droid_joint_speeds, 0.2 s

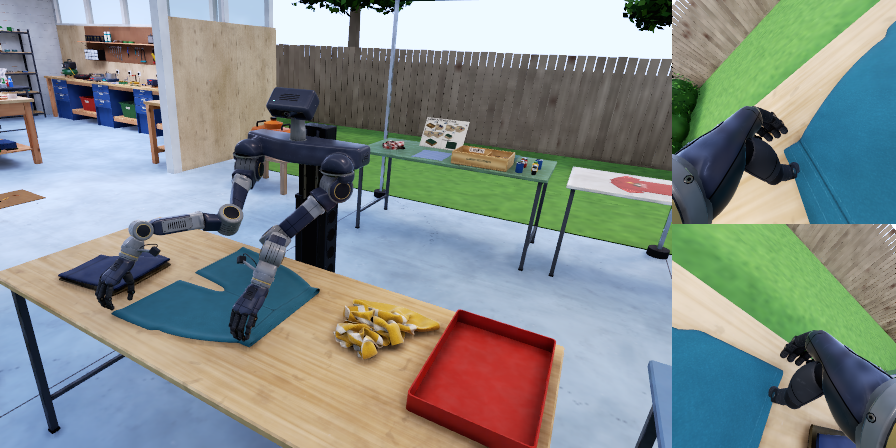R joints -21 67 65 48 -42 -58 -25, 717 -212 852, 0 0 -100, 100 -2 0, 51, tips 15 17 124, 21 82 126, 4 83 125, -12 84 122, -28 86 109. L joints -35 52 66 82 -27 -73 -35, 607 217 850, -1 0 -100, -100 1 1, 51, tips 16 -17 125, 21 -82 126, 4 -83 125, -12 -84 122, -28 -86 109. Torso joints 545. Base. Camera 1412 965 1627, -81 -46 -37, -51 86 4

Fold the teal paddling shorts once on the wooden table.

[0.03, -0.02, -0.02, -0.21, -0.02, 0.16, 0.09, 0.42, -0.004, -0.038, 0.001, 0.000, 0.011, 0.000, -0.005, 0.000, 0.000, 0.000, 0.000, 0.000, 0.000, 0.000, 0.000, 0.04, 0.01, 0.07, -0.14, 0.00, 0.14, -0.04, 0.42, -0.004, 0.038, 0.001, 0.000, -0.011, 0.000, -0.005, -0.005, 0.000, 0.000, 0.000, 0.000, 0.000, 0.000, 0.000, -0.001, 0.000, 0.000, 0.00]
